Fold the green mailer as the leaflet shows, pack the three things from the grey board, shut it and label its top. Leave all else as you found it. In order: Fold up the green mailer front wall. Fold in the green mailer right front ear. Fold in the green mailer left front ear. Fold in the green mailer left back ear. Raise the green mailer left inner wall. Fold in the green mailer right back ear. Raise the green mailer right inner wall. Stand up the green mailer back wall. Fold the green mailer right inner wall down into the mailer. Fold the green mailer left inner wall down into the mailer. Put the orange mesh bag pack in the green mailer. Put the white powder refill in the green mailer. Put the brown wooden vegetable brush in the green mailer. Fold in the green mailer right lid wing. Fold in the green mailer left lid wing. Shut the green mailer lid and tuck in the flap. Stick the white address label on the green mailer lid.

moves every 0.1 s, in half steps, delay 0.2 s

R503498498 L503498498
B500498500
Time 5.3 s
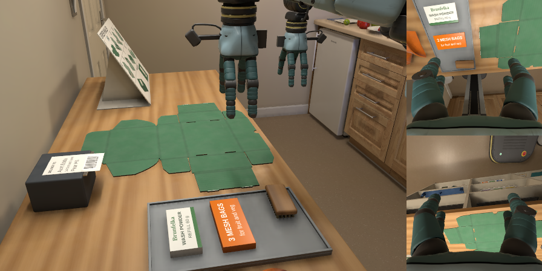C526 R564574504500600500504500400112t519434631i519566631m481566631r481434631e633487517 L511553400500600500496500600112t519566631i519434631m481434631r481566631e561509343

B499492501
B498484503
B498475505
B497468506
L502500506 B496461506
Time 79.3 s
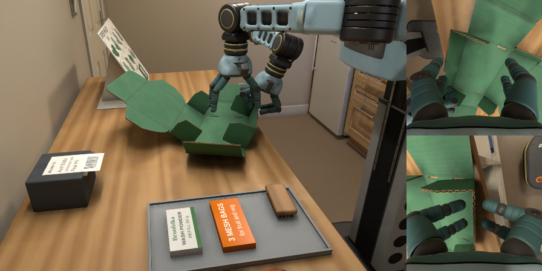C526 R535601495463593507591538484024t519480608i519520608m481520608r481481608e549546567 L517580464500600500401500484106t519561631i519439631m481439631r481561631e573520413

Rt500505500i500495500m500495500r500505500
Rt500505500i500495500
Rt500505500i500495500m500495500r500505500
R500500500t500505500i500495500m500495500r500505500
Rt500505500i500495500m500495500r500505500
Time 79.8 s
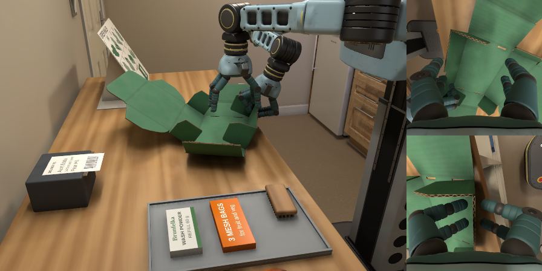C526 R534602495463592507591538484016t519484609i519516609m481517609r481484609e550547567 L517580464500600500401500484106t519561631i519439631m481439631r481561631e573520413

Rt500505500i500495500m500495500r500505500
Rt500505500i500495500m500495500r500505500
Rt500505500i500495500m500495500r500505500
Rt500505500i500495500m500495500r500505500
Rt500501500i500500501m500499500r500505500
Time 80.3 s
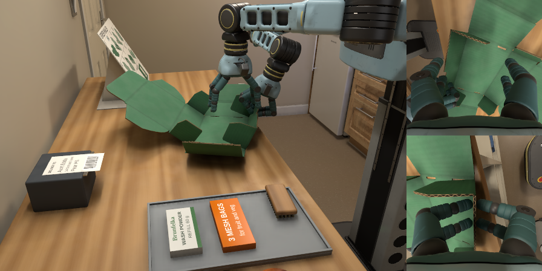C526 R534602495463592507591538484003t519491609i519510609m481510609r481490609e550547567 L517580464500600500401500484106t519561631i519439631m481439631r481561631e573520413

Rt500503497i500495496m500495496r500505496
R503500501t500507493i500490491m500490491r500509491
R503500501500498500500t500510491i500485486m500485486r500513487
R504500502500490500500i500486488m500486488
R503502505500482500500t500508494i500487490m500487490r500511490
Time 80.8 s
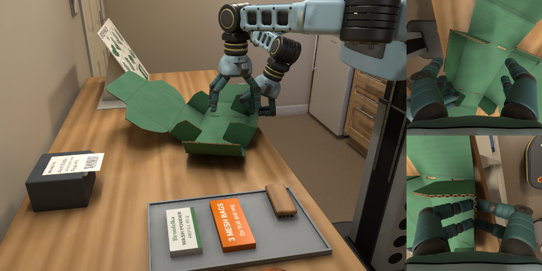C526 R534602495463592507591538484000t519494608i519508608m481508608r481494608e550547567 L517580464500600500401500484106t519561631i519439631m481439631r481561631e573520413

R503502508500476500500
R503500508500472500500 L500502504
R500498507500472500500r500512490 L498516523
R500498504500472500500 L495534541
R499498506500474500500 L498554537
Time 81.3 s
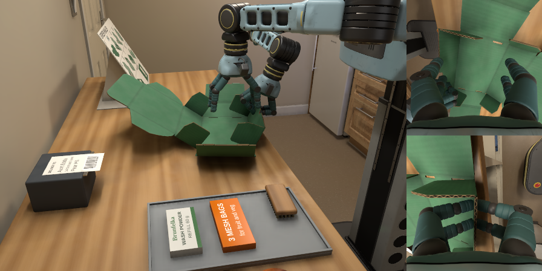C526 R534602496462592501592538498000t519494608i519507608m481507608r481494608e550546571 L516580465500600500401500484106t519561631i519439631m481439631r481561631e573520413

R498500504500474500500 L500570522500500500500
R499500503500482500500 L503580508
L503578501
R502498499 L502554499
hold
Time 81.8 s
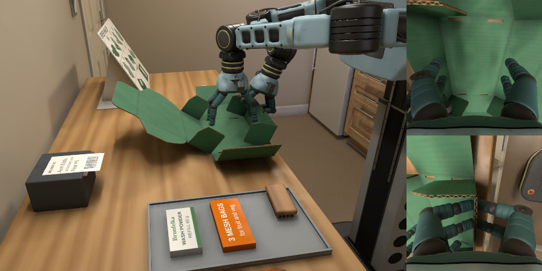C526 R534603497462593494591538515000t519494608i519507608m481507608r481494608e551545576 L516595471500600500401500484106t519561631i519439631m481439631r481561631e570526418

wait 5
R503500501
hold
hold
Ri500485487m500486487r500514487 L501518502
Rt500509493 L500534504500502500500
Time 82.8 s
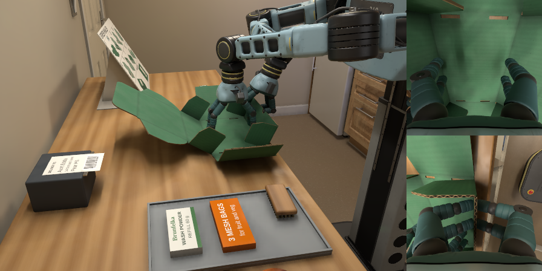C526 R534602497463593494591538515000t519494608i519507608m481507608r481494608e551545576 L516600470500600500401500484106t519561631i519439631m481439631r481561631e570529419

L500538504
Rt500507495i500488490m500489490r500511490 L501530502
R503498501t500502498i500496497m500496497r500504497 L502524499
R506492501t500499500i500501500m500501500r500499500 L502520499
R517460504t500497500i500503500m500503500r500497500 Li500501500
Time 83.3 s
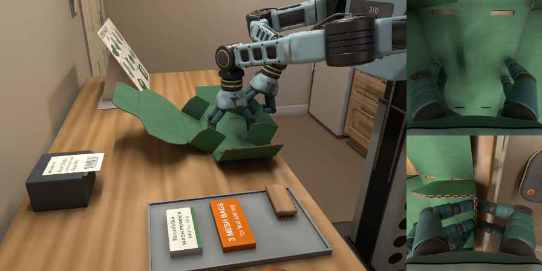C526 R534603497463593494591538515000t519494608i519507608m481507608r481494608e551545576 L515606471500600500401500485106t519561631i519439631m481439631r481561631e570532420

R527428504500498500500t500495499i500505499m500505499r500495499 Lm500501501
R521422508500486504500t500484500i500517500m500517500r500483500
R509438511503472508500t500484501i500518501m500517501r500483501
R500450512505462511500i500512501m500512501r500487501 Lm500502501
R496454512505460511500t500495501 Li500502501
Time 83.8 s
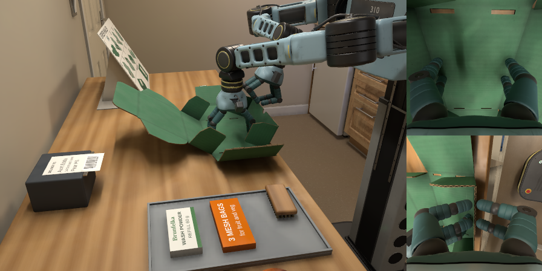C526 R537593498462592493590539517010t519487608i519513608m481513608r481487608e550541577 L515606471500600500401500485107t519561631i519438631m481438631r481561631e569533421

R490456511506460513500e508468535
R483460511506460513500e510468539
R474466507506458513500 Le499504503
R465472505505458511500 Lm500503501
R459480502503460512500 Li500503501
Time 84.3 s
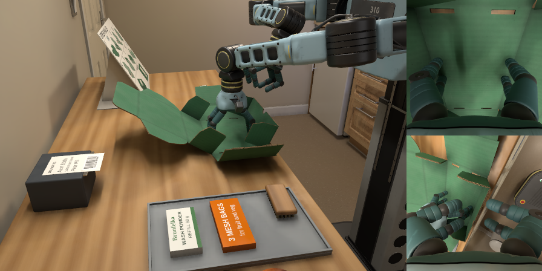C526 R536582500457589484576546545034t519475609i519525609m481525609r481475609e552534585 L515606471500600500401500485107t519561631i519438631m481438631r481561631e569533420

R455488500503460512500 Lt500500499
R454494498503460512500
R454496498503460512500
R452498500504460514500
R452498500504460514500 Lm500504501
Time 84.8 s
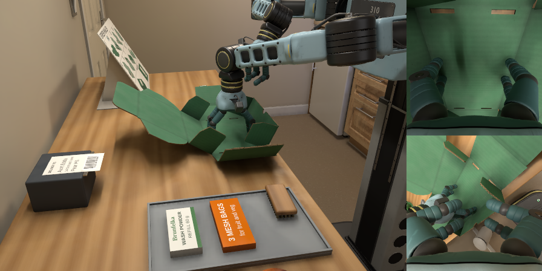C526 R527578501456585472553550568034t519475609i519525609m481525609r481475609e555531592 L515606471500600500401500485107t519561631i519438631m481438631r481561631e569532421

R453498497504458514500 Lt500500501
R453498497503458512500 Li500504501
R453500497503460512500
R451500498503460512500
R452500495504460514500
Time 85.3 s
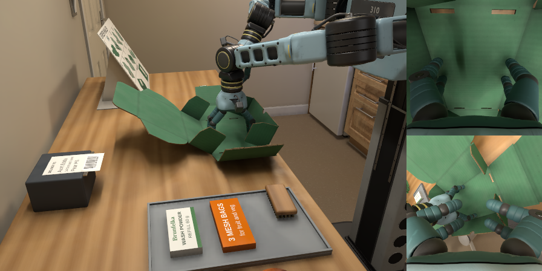C526 R517577500458582461523551583034t519475609i519525609m481525609r481475609e557532596 L515606471500600500401500485107t519561631i519438631m481438631r481561631e569532421

R452502495504460514500 L502518499
R452504495504460514500 Li500504502m500504502
R452506495503458512500
R453506497503458512500
R455508496504460514500
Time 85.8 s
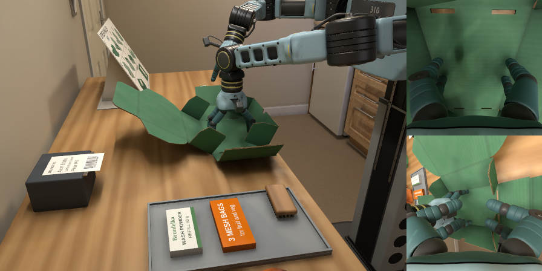C526 R506578499465580451491549587034t519475609i519525609m481525609r481475609e557533595 L515606471500600500401500485107t519562631i519439631m481439631r481562631e569532421

R454510494502460515500
R454512494504460514500
R455514493504458514500
R455514493504458514500 Lt500499501
R454514494504460514500 Lm500505501
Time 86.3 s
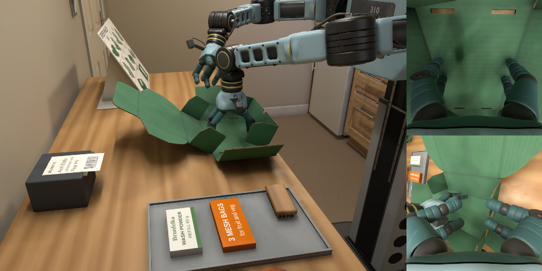C526 R495579498474578443459544580034t519475609i519525609m481525609r481475609e555535591 L515606471500600500401500485107t519562631i519439631m481439631r481561631e569532421

R455514493503462512500 Lr500499501
R471508495504474510500
R486506497
Lt500498500i500505501r500498500
hold
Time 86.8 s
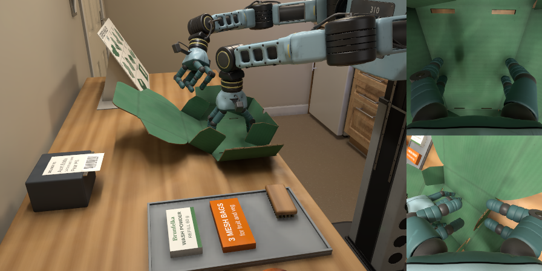C526 R486582497485578439433537565034t519475609i519525609m481525609r481475609e551539581 L515606471500600500401500485107t519562631i519439631m481439631r481561631e569532421

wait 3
R499500498
Lr500498501
hold
R499502498
Lm500505502
hold
hold
R503524501 Li500506502r500498501
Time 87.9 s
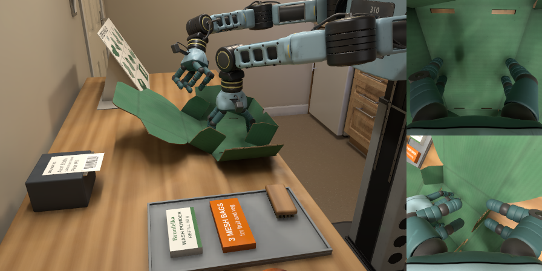C526 R486583496484578440432536564034t519475609i519525609m481525609r481475609e551539581 L515606471500600500401500485107t519561631i519438631m481439631r481561631e569532421

R506546501498500501500 Lt500498501
R509562499
R511560495499502503500 Lt500497501
R530538495498502508500e509506525
R548516498498500515500e518498548 Lt500497501
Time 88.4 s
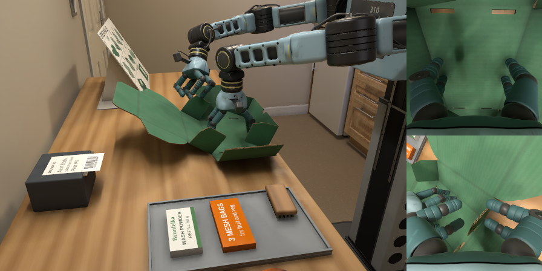C526 R487590496484578439432536564034t519475609i519525609m481525609r481475609e552542581 L515606471500600500401500485107t519561631i519439631m481439631r481561631e569532420

R557500504498500520500e523490559 Lm500506502r500498501
R559500507497500521500
R556506507496500519500i500501502
R556512507496498519500
R554520506497498518500i500503503 Li500506502r500497501
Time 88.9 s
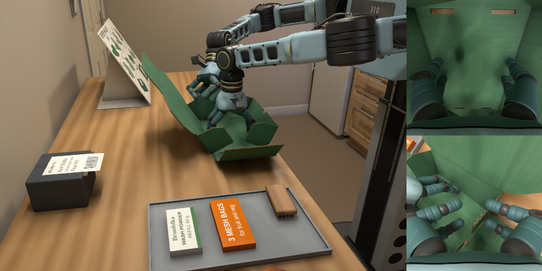C526 R497592497472574438428527564032t519475609i519523607m481525609r481475609e555542591 L515606471500600500401500485107t519561631i519439631m481439631r481561631e569532421

R551524506497500518500i500503503
R533524503498500511500i500504503
R516524499i500504503
Ri500504503
R502518499501500497500 Lm500506501
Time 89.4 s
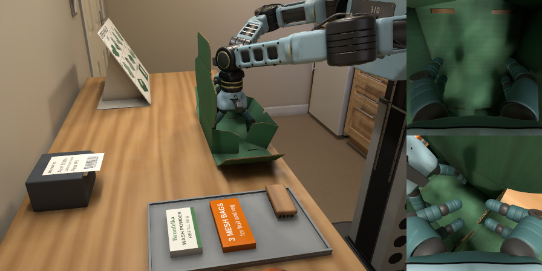C526 R507595498463567436425518563032t519475609i519524608m481525609r481475609e561543600 L515606471500600500401500485107t519561631i519439631m481439631r481561631e569532421

Ri500505504
Ri500505505
Ri500505505
L502516499t500496502
Ri500506506 L503502498m500505502r500496501
L506480498
Ri500507506 L506444498t500496501
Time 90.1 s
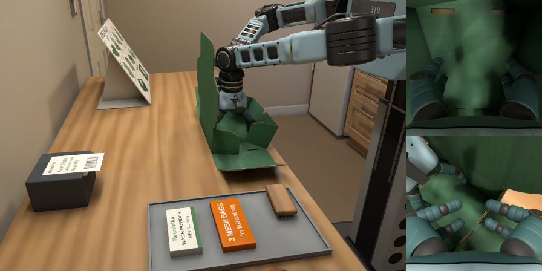C526 R507595498462567436424517563032t519475609i519524608m481525609r481475609e561544600 L515606471500600500401500485106t519562631i519439631m481440631r481562631e569533421

Ri500508507 L508408497t500499500i500501500m500499500r500499500
Ri500509507 L517392489500500507500t500502499i500497499m500496499r500502500
Ri500510507 L528392477497498514500t500508498i500490498m500490498r500508499
Ri500510507 L548410460497496518500
Ri500510507 L565432449496496519500t500506499m500494499
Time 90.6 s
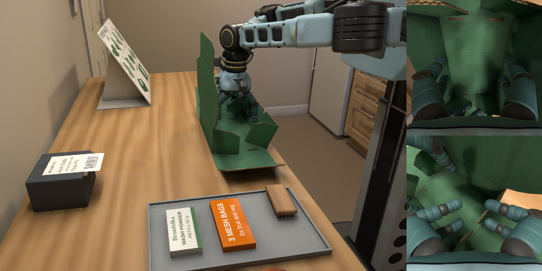C526 R507595498462567436424517563031t519475609i519523608m481525609r481475609e562544600 L518590470497600500401497485101t519559632i519442632m481442632r481559632e571526417

Ri500510507 L581466441496496519500
Ri500511507 L586500441495498518500
L564546452496496517500
Ri500511507 L533578467498496515500e530520465
L494566480500498507500e507522488
